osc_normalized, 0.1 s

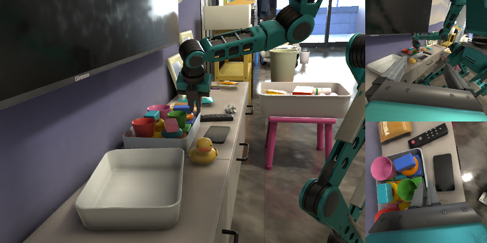R 212 -565 473, -33 -40 -85, -67 74 -9, 11. L 316 84 684, -28 -96 -7, -96 29 -6, 94. Camera 825 223 752, -55 -77 -31, -81 59 -4

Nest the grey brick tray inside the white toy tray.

[-0.007, -0.016, -0.067, 0.000, 0.000, 0.000, 0.76, 0.000, 0.000, 0.000, 0.000, 0.000, 0.000, -1.00]
